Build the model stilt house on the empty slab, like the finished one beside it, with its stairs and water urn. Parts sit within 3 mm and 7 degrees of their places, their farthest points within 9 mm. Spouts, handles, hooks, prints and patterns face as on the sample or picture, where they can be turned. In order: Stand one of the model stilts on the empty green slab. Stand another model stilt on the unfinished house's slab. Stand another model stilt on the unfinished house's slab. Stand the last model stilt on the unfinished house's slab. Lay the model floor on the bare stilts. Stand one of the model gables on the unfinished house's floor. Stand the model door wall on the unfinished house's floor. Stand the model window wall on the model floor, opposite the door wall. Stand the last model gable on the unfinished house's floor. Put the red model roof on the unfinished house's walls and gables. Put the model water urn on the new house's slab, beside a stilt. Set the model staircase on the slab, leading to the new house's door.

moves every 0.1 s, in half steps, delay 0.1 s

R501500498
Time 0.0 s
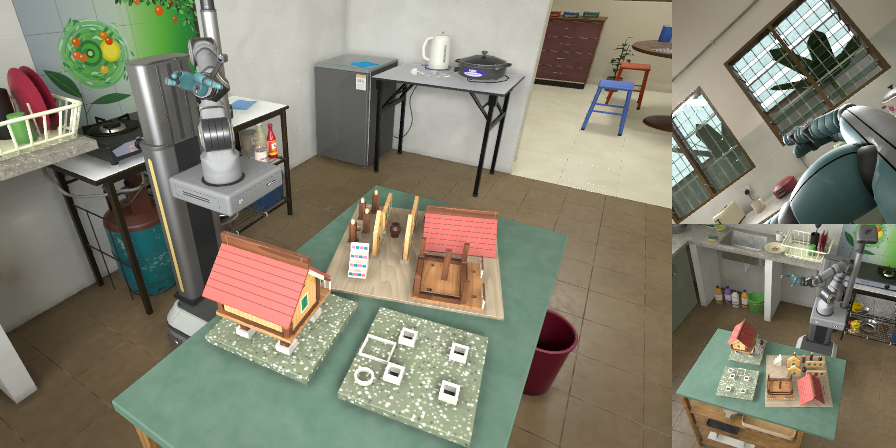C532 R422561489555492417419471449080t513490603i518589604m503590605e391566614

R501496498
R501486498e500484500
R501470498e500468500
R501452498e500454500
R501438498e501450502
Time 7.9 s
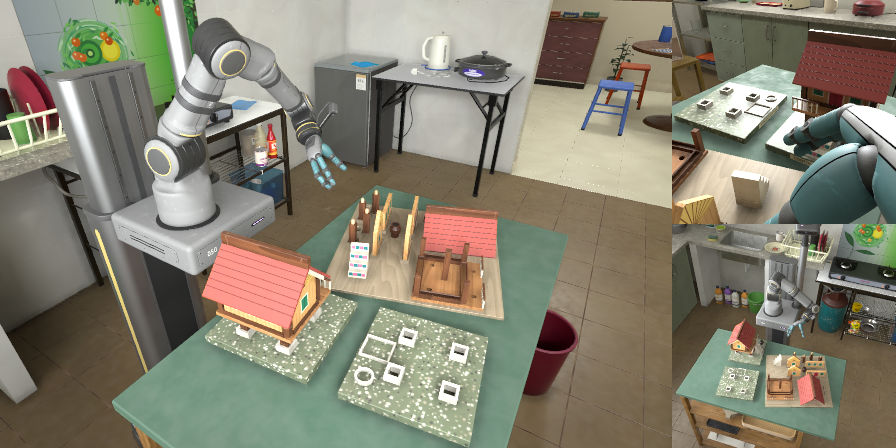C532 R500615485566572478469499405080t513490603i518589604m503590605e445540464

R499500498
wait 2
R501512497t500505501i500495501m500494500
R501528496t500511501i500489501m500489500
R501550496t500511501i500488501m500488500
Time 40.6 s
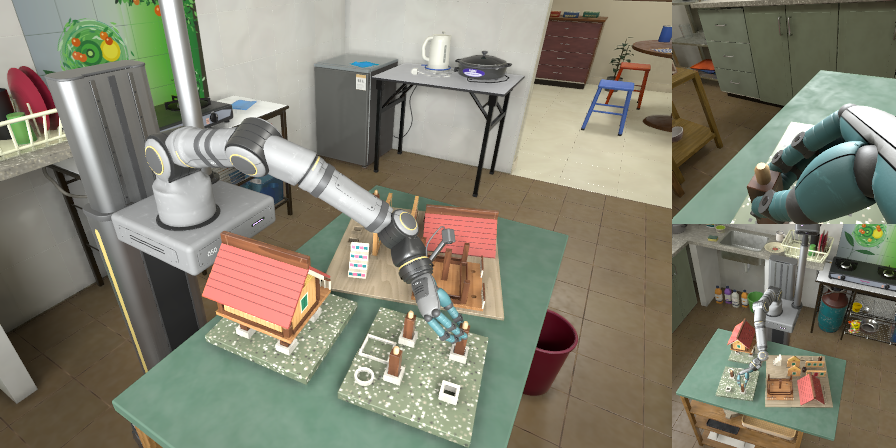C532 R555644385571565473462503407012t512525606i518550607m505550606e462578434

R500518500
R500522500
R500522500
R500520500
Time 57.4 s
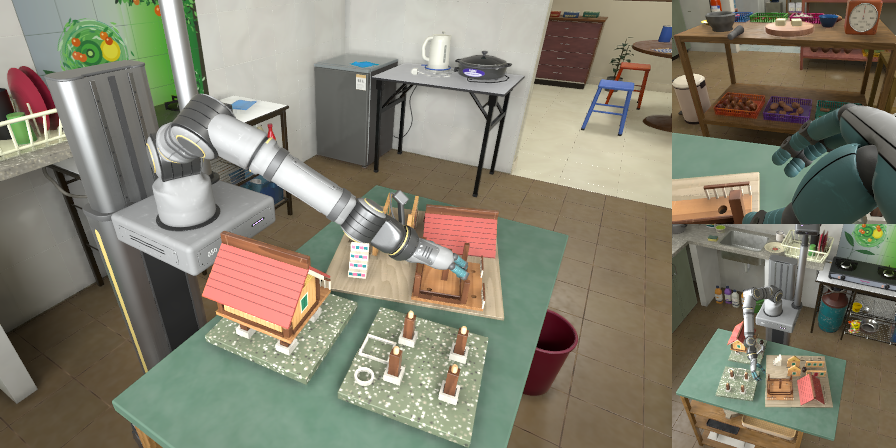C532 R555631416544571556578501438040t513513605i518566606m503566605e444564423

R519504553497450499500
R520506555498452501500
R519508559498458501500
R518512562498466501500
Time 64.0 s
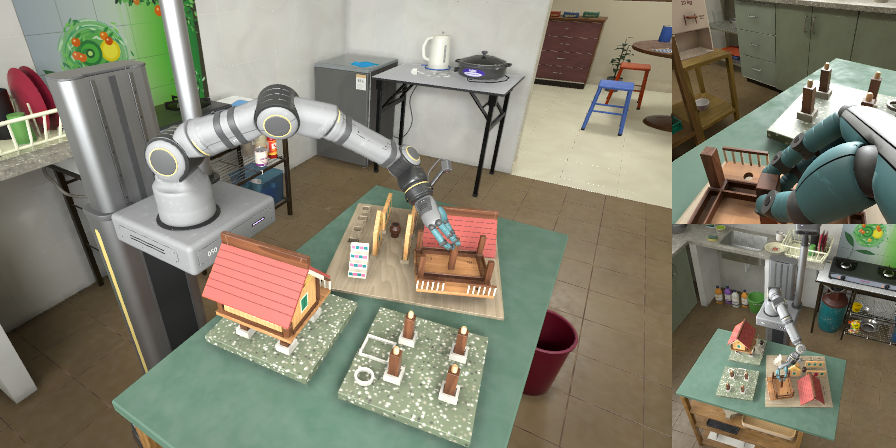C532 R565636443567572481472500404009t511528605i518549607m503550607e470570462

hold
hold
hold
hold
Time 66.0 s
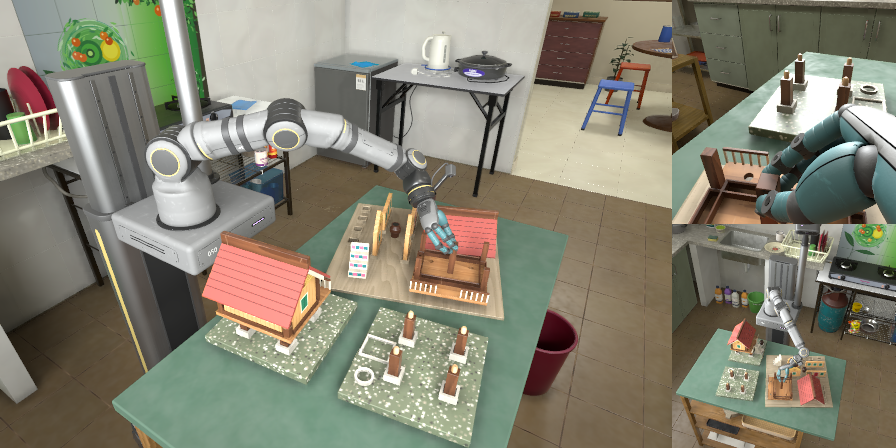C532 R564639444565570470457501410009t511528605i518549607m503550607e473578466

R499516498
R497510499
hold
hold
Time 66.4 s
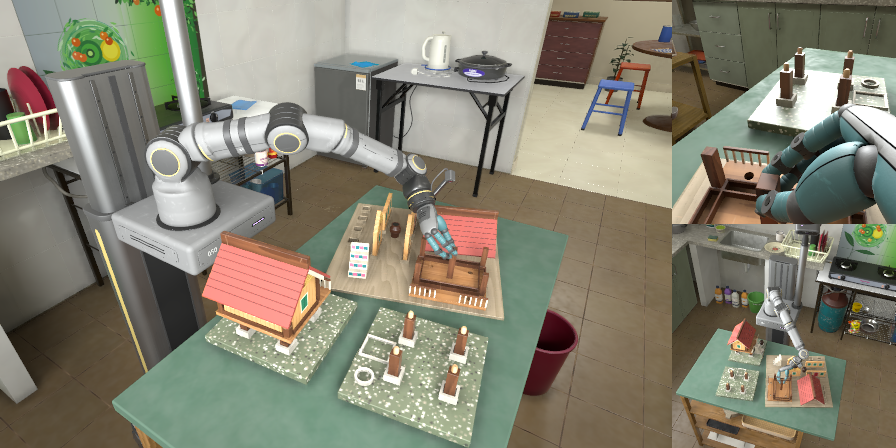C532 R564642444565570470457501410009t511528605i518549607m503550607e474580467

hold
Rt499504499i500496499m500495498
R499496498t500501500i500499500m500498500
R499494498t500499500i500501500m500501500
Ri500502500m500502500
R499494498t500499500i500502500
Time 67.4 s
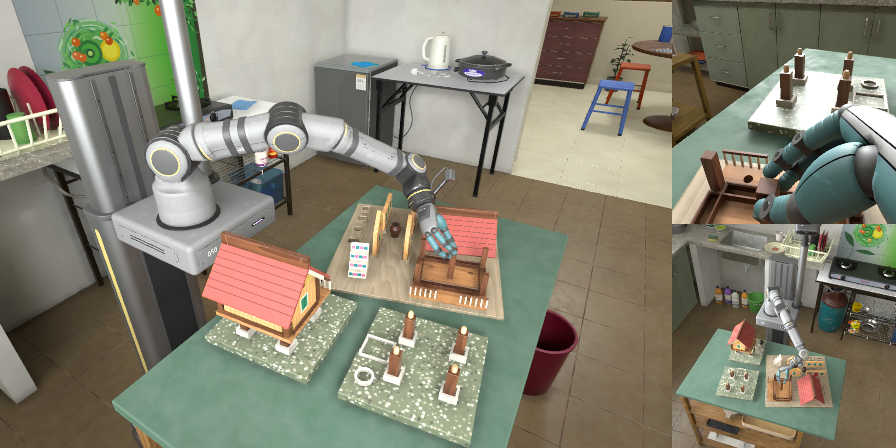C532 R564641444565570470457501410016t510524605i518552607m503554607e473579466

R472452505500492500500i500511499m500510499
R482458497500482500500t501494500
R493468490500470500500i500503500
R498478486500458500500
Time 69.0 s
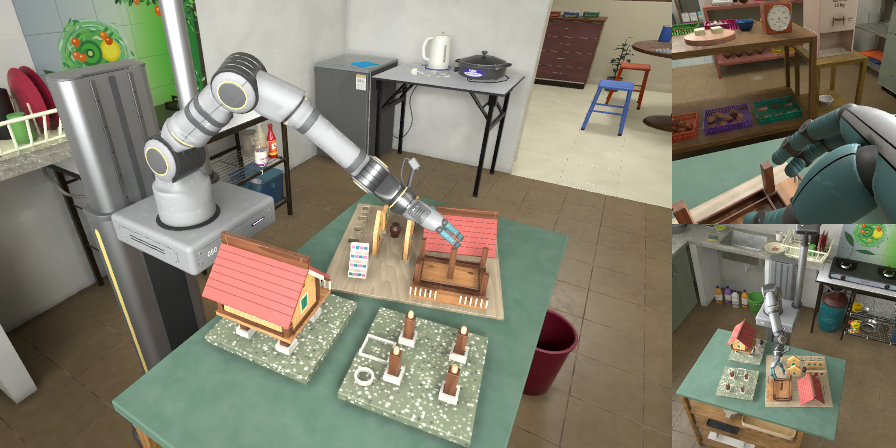C532 R561629441567568529538501408040t513513605i518566606m503566605e455552448

R505500488501448497500
R504500486501450497500
R506500486501450497500
R506500486501450497500
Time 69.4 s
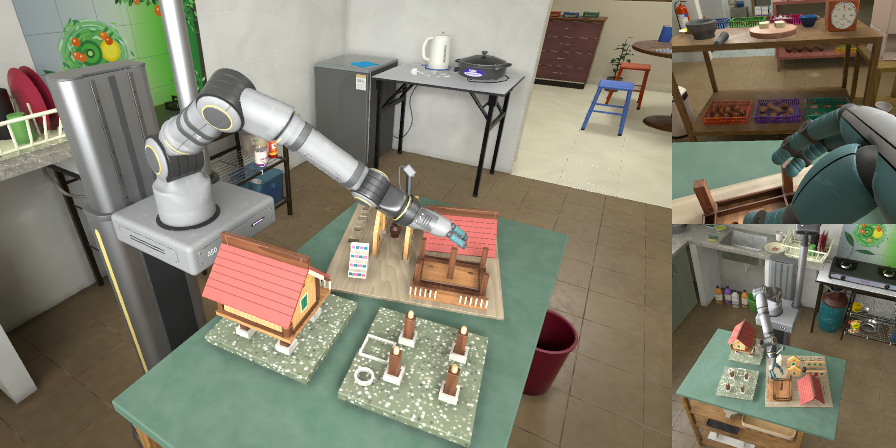C532 R562630440554568550567502425040t513513605i518566606m503566605e451558435

R508502485501450496500
R508504485501450496500
R506508486501452497500
R505510488499458498500
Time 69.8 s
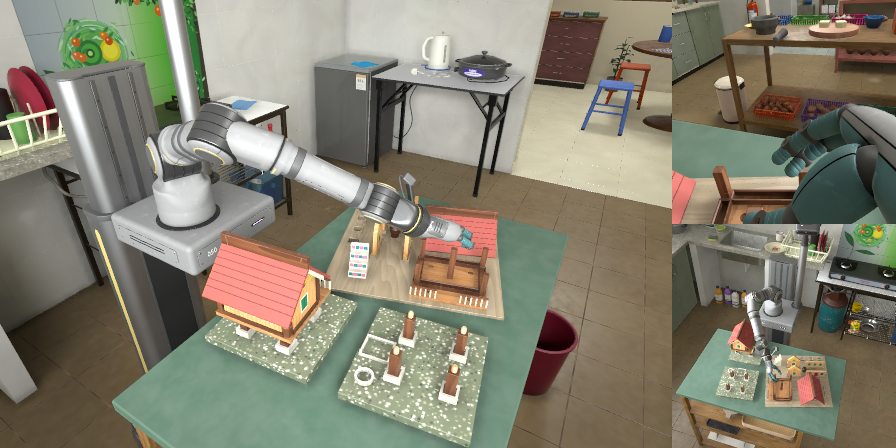C532 R562631438539567563585501448040t513513605i518566606m503566605e449570424

R505514488499464498500
R503516491499474498500
R503518491502482499500
hold
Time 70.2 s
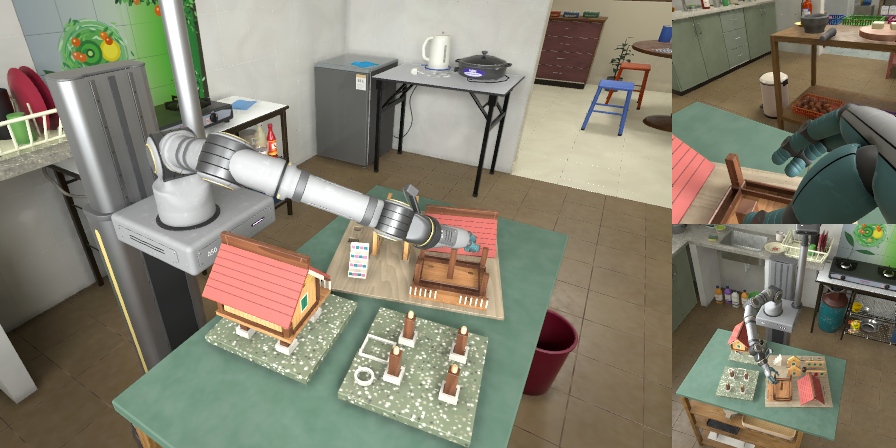C532 R563633436524567570595500468040t513513605i518566606m503566605e452580422

hold
hold
hold
hold
hold
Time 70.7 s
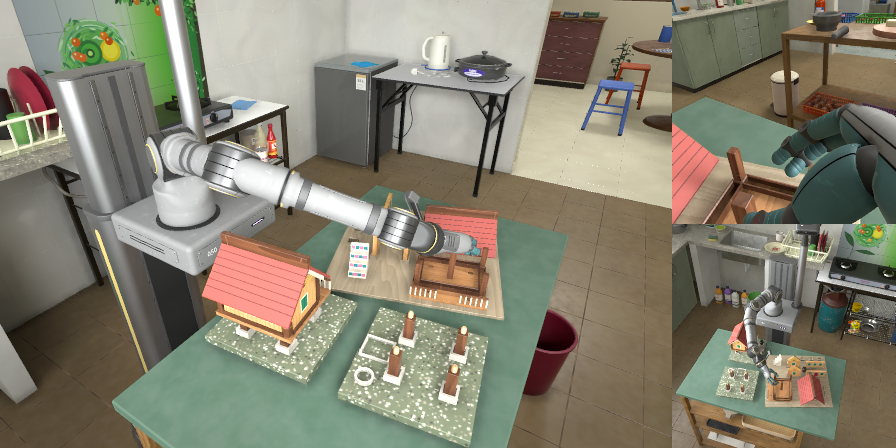C532 R563634436521566572596500471040t513513605i518566606m503566605e453583422

R503516510498500501500t500505500i500494500m500495500
R509530520498498501500
R512542530t500505500i500494500m500495500
R510542530t500505500i500496500m500495500
R506536525t500503499i500497499m500499499
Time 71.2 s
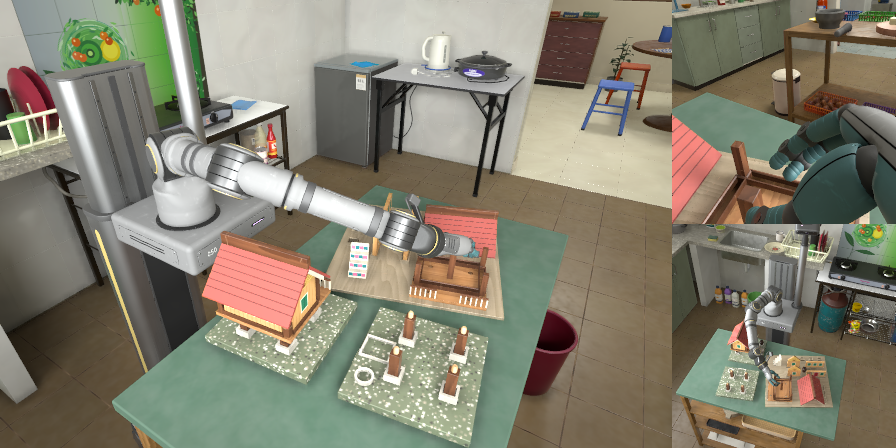C532 R564638438521567571596500472031t513517605i518560606m503562605e455585423

R504526520t501511498i499492498m500496499
R503514510t500502500i500498500m500499500
R502506506t500508498i500495499m500497500
Rt499497501i500503501m500499501
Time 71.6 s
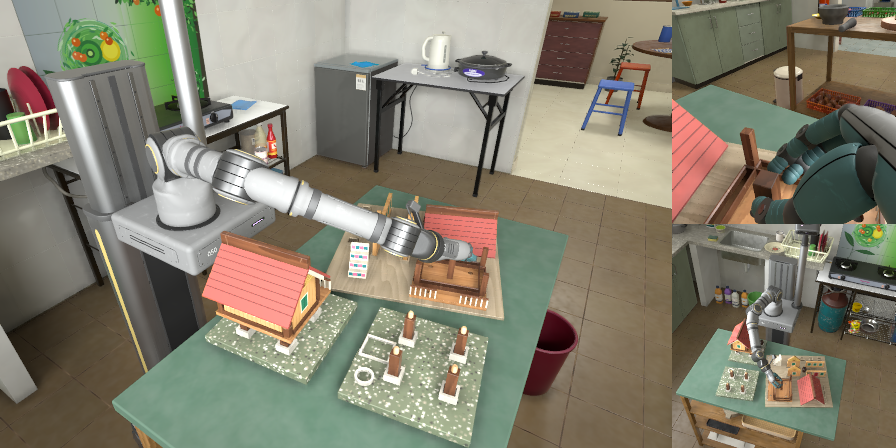C532 R565643442521567571596500472019t513525604i517554604m503558605e456588424

hold
hold
Ri500502500
Rt501509500i501494500m500493500
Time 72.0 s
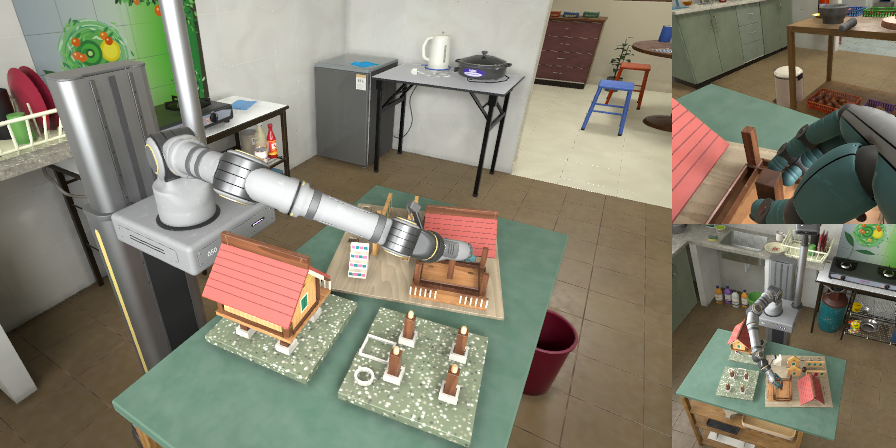C532 R565644442521567571596500472021t512522604i517556605m503557605e456588424

Ri501494500
Rm500493500
Rt501506500i500494500m500495500
Rt501509499i499494500m501493499
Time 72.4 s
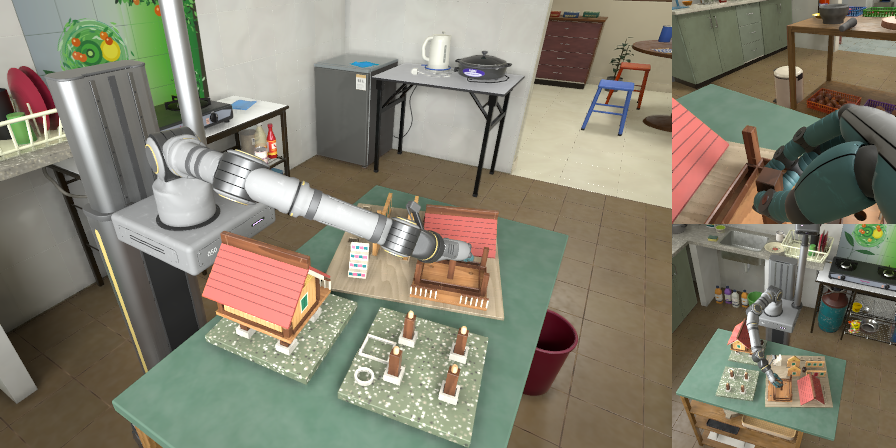C532 R565644442521567571596500472011t513528605i519552606m503552606e456588424

Rt501513497m501491498
Rt500515496i499494499m501491497
Rt500513496i499492498
Rt499512496
Rt498511497
hold
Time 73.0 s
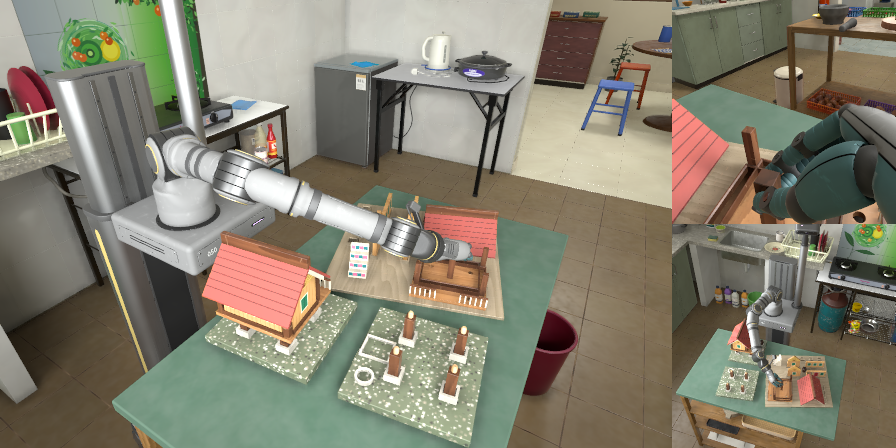C532 R565644442521567571596500472009t513528606i518550607m504550607e456588424

hold
R499482498
R497464499500502500500
R495442491500512500500
R489430485500522500500
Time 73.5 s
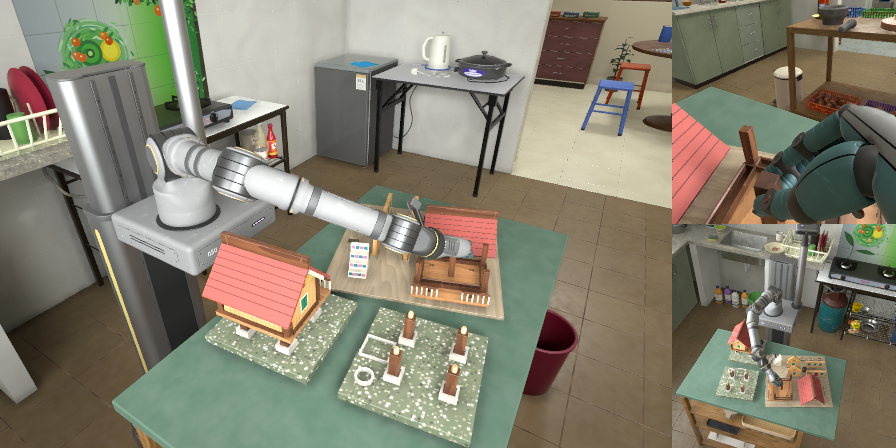C532 R565641442521567571596500472009t511527606i517548606m504549607e456587424

R483434474500534500500
R478442469500542500500
R474454464500546500500
R473460461500548500500
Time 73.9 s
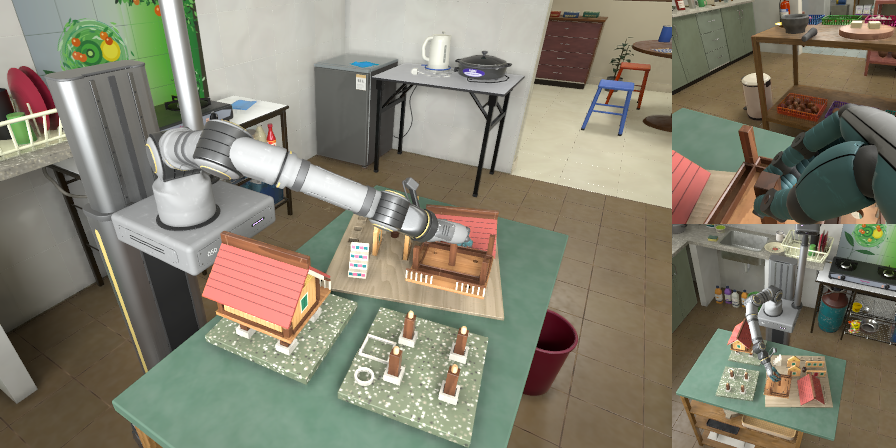C532 R563630438534567566589500454009t511527606i517548606m504549607e451574423

R469466455500548500500
R467468450500548500500
R465468444500548500500
R464470440500548500500
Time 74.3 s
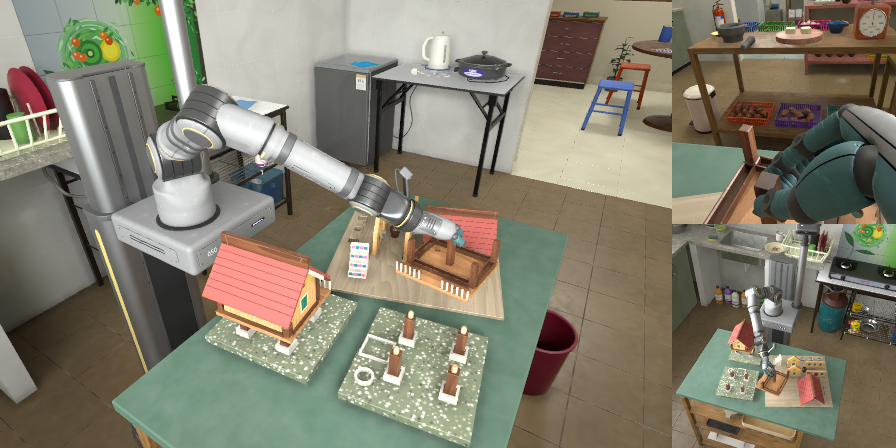C532 R559625431551567554573500431009t511527606i517548606m504549607e445561426

R462472434500548500500
R459472431500548500500
R461474431498548501500
R462478434498550501500
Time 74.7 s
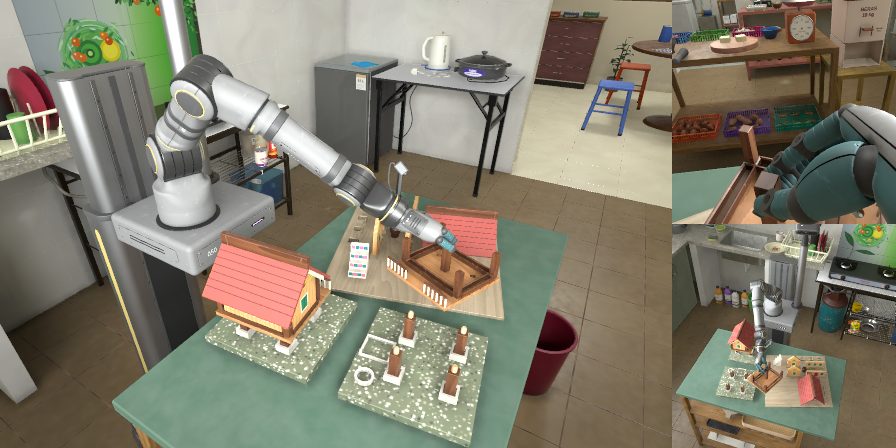C532 R553620419564567538551500414009t511527606i517548606m504549607e443551434

R467480437498550501500
R470482438500550500500
R473484437500548500500e520488555
R476488438500548500500e520498542
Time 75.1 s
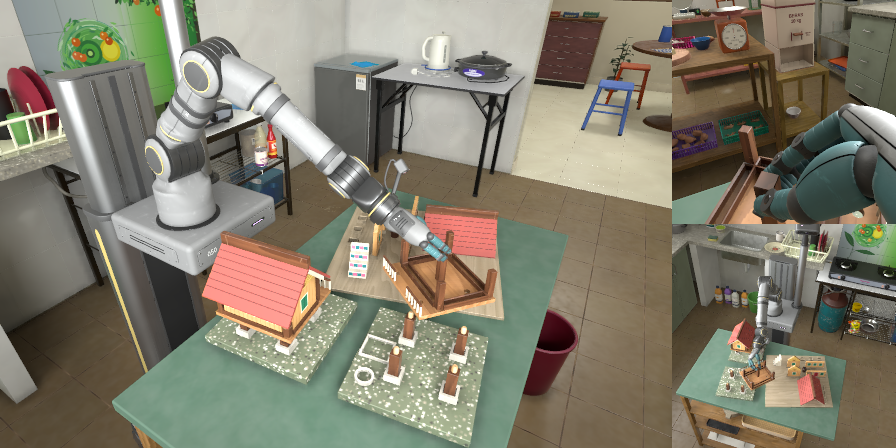C532 R548618409571567521528500404009t511527606i517548606m504549607e444545445

R480492439500548500500e522504529
R484494442500550500500e523510518
R486498444501550502500
R488498443501550502500
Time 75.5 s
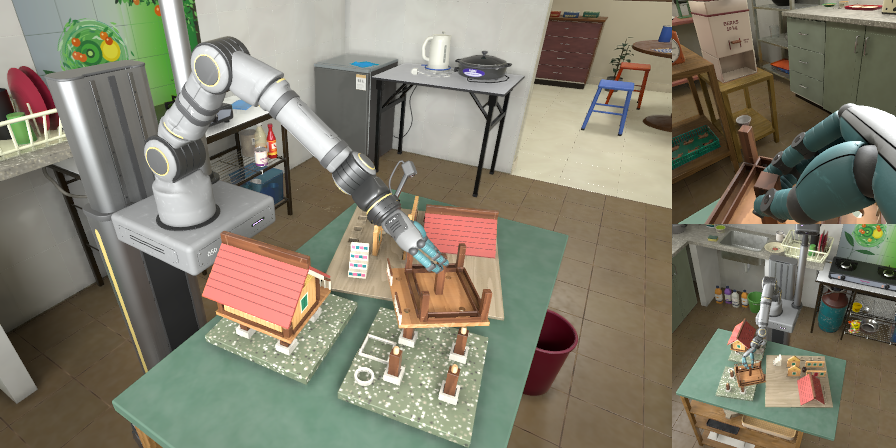C532 R545616397575567497497500400009t511527606i517548606m504549607e448545451

R489502440501548502500
R494504435500546500500
R497508432500538500500
R501512430500528500500
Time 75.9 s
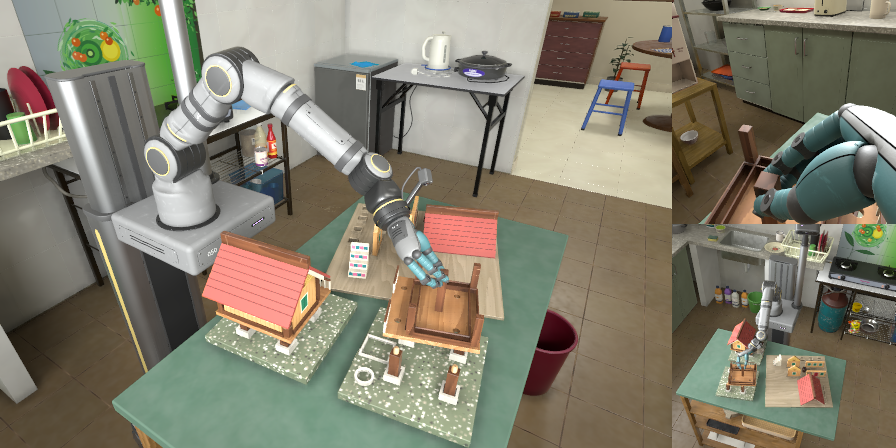C532 R543616388571567480473500404009t511527606i517548606m504549607e452549450

R501510445500518500500
R502508461
R500504481
R499504492
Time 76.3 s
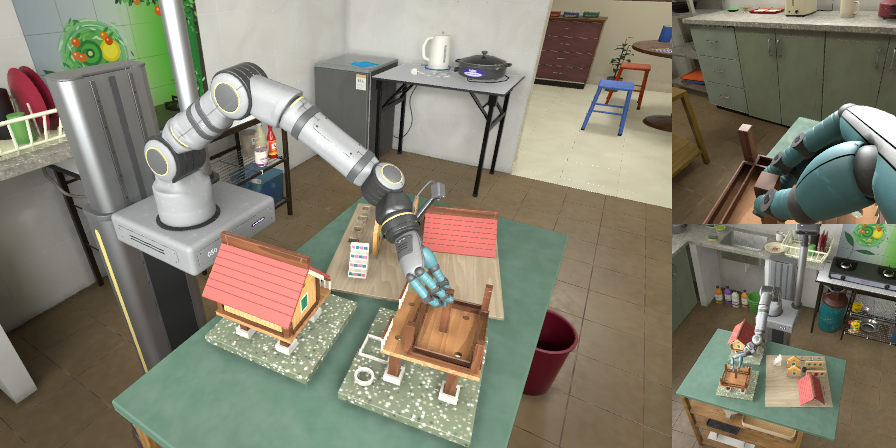C532 R544618378568567471460500408009t511527606i517548606m504549607e456555446

hold
R500504500
hold
hold
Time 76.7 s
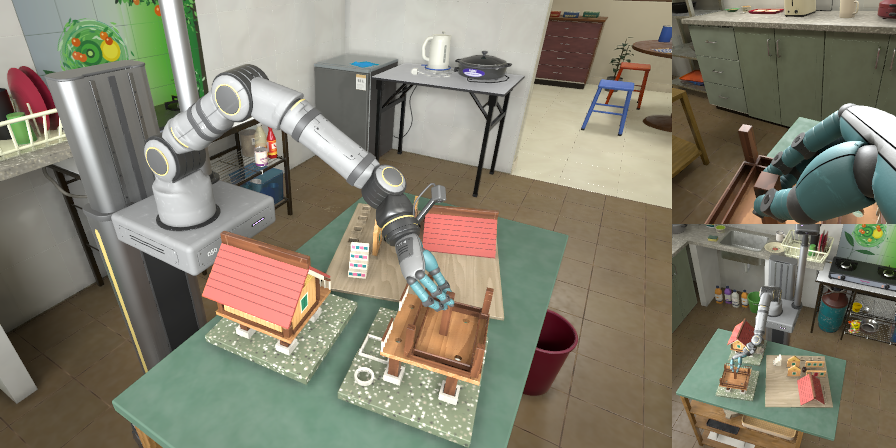C532 R544619377568567470460500408009t511527606i517548606m504549607e456556446

R497500499
R497500499
hold
hold
hold
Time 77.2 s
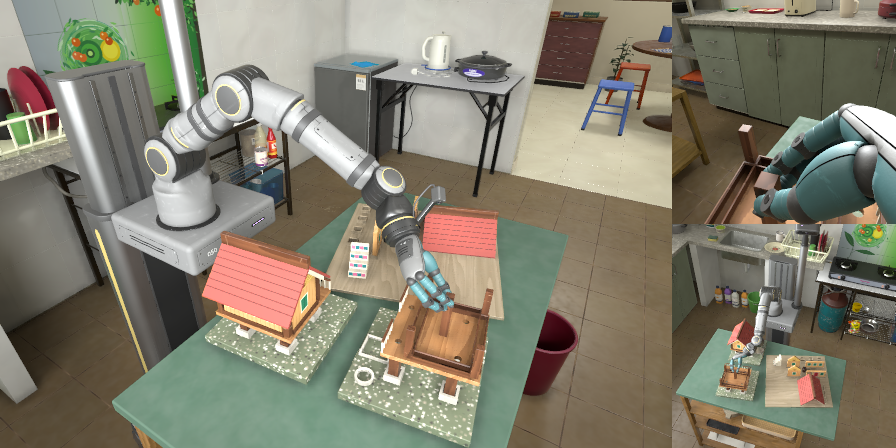C532 R544619377568567470460500408009t511527606i517548606m504549607e457556446

hold
hold
R497502499506502498500
R497506497511504496500
R497508497
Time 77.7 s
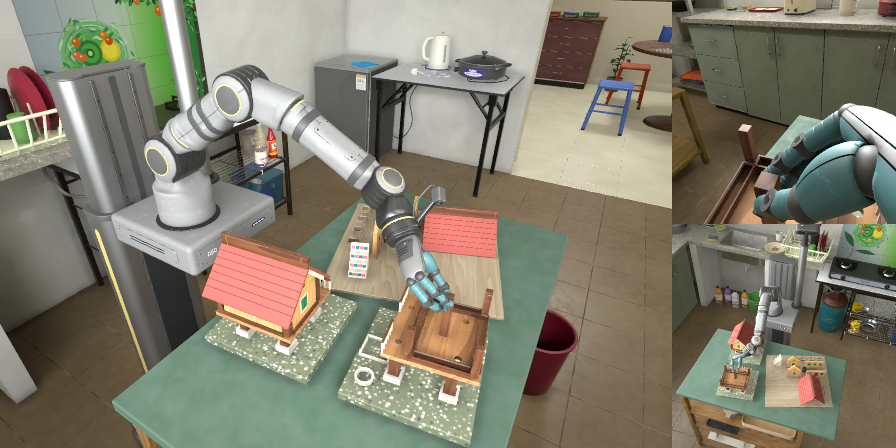C532 R544619377568567471460500408009t511527606i517548606m504549607e457556445

R497508499
R498508501
R497508499
R497510499
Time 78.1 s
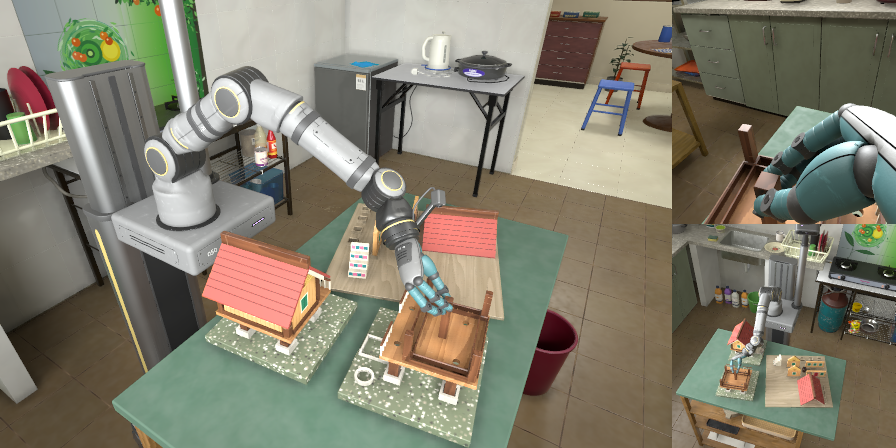C532 R544621377568567473458505409009t511527606i517548606m504549607e456556444

R497510499
hold
hold
R500500500
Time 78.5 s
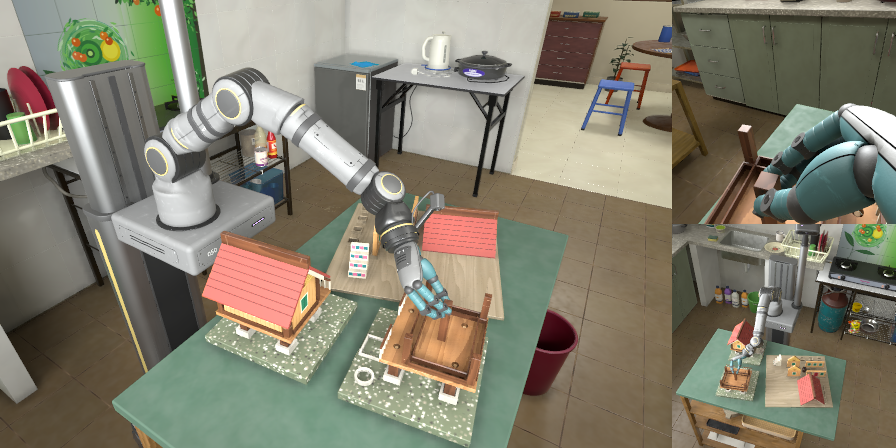C532 R543623377569567473459505409009t511527606i517548606m504549607e457557444

hold
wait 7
R500502500
R500506500
R501510502
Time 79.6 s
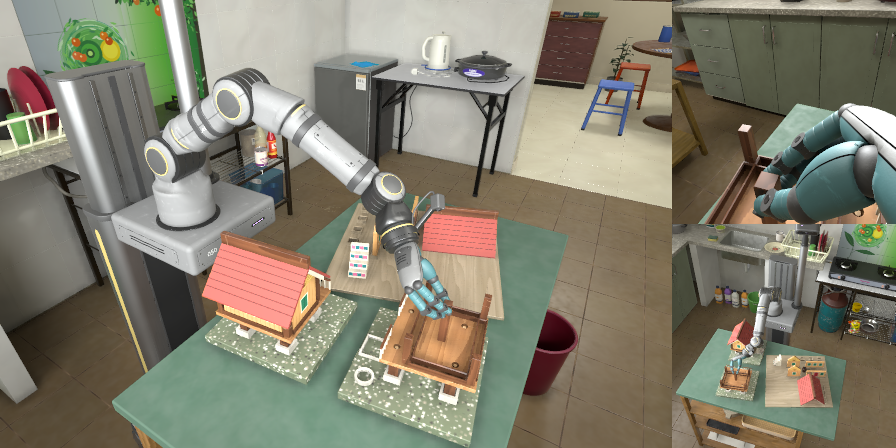C532 R543623377568567473459505409009t511527606i517548606m504549607e457557444

R500512500
R500512500
R500510500
hold
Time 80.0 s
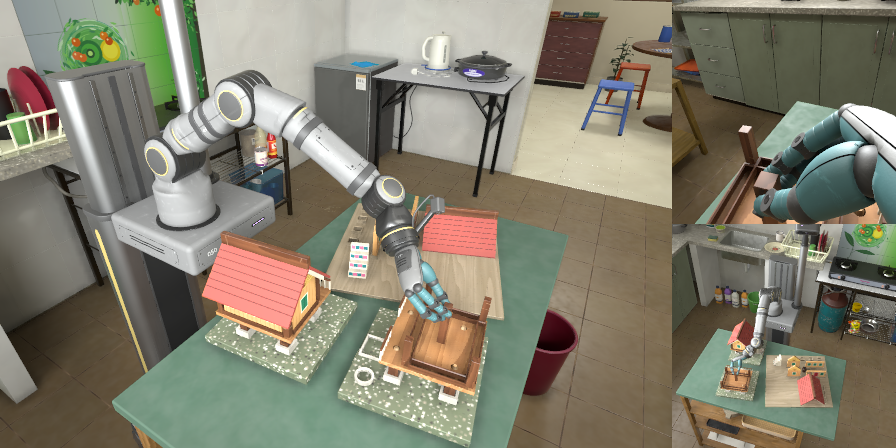C532 R544625377569567473459505409009t511527606i517548606m504549607e458558444

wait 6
Rt499503499i500497499m500496498
R502502499t500499500i500499500m500499500
Ri500501500m500501500
Rt500499500i500502500m500502500
R500500500t500499500i500503500m500503500
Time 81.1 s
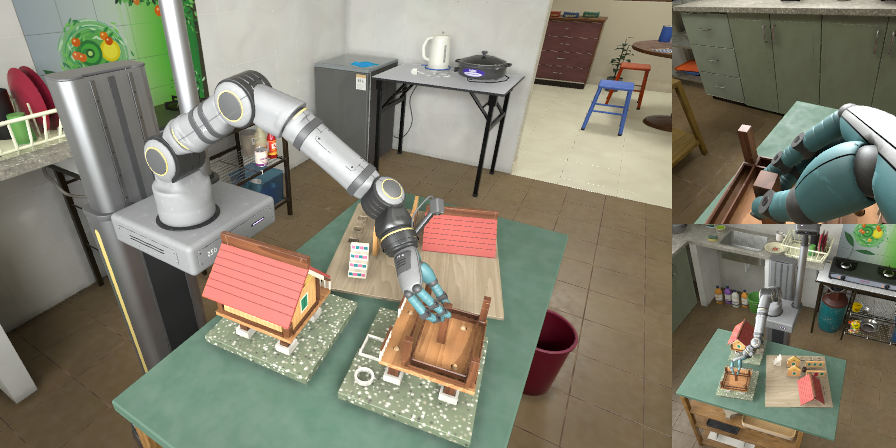C532 R544625377568567472459505409011t512525606i518549607m504550607e458558444

Rt500497500i500503500m500503500
Rt500495499i500507499m500507499
R497494499t501492499i500510499m500511499
R488484502t501492498i500510499
R479470507t501495499m500506499
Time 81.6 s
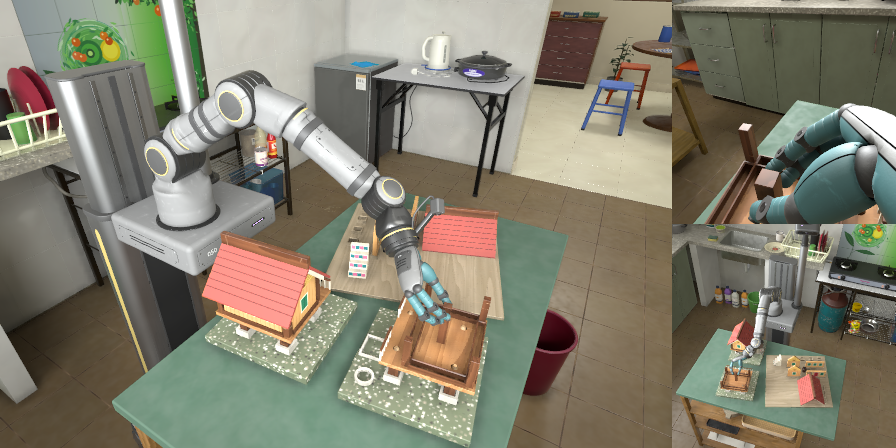C532 R544625377568568473459505409023t512521606i518556606m504557606e458558444

R473454509t500498499
R474444510
R479446507
R489456504
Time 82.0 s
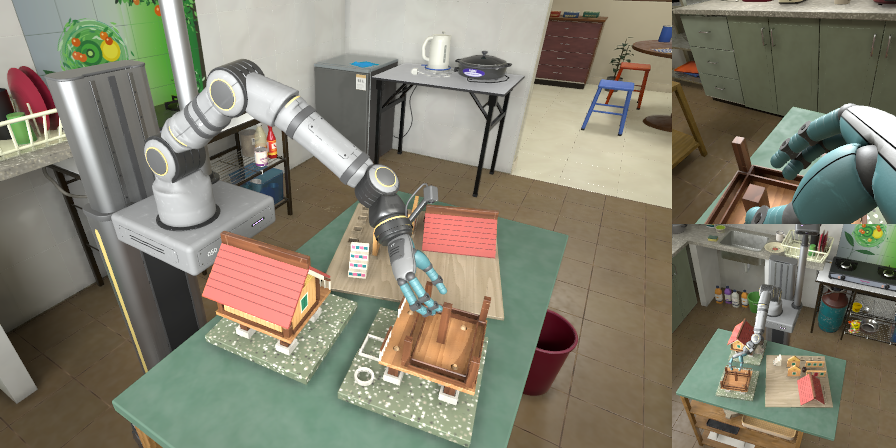C532 R541620378569567473459505409033t513516605i518562605m504563605e454553446

R494472500
hold
hold
hold
